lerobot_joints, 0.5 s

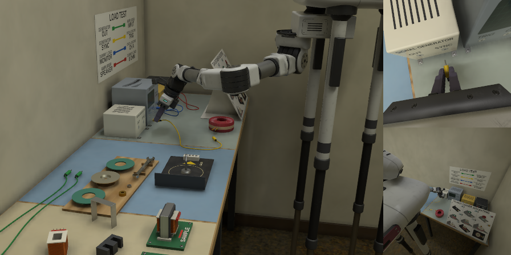R joints -57 87 99 117 -60 -68 -59, 773 -25 62, 46 -5 -89, -13 -99 0, 11. Torso joints 671. Base. Camera 515 1757 640, 6 -94 -33, -100 -7 1
{"j1.pos": -56.7, "j2.pos": 86.9, "j3.pos": 99.1, "j4.pos": 116.8, "j5.pos": -59.5, "j6.pos": -68.1, "j7.pos": -59.4, "grip.pos": 10, "t1.pos": 671.5, "forward.pos": 0.0, "left.pos": 0.0, "turn_left.pos": 0.0}

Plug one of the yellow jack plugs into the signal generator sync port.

{"j1.pos": -54.8, "j2.pos": 85.6, "j3.pos": 99.7, "j4.pos": 112.9, "j5.pos": -58.6, "j6.pos": -67.1, "j7.pos": -58.2, "grip.pos": 0, "t1.pos": 671.6, "forward.pos": -0.1, "left.pos": 0.1, "turn_left.pos": 0.0}
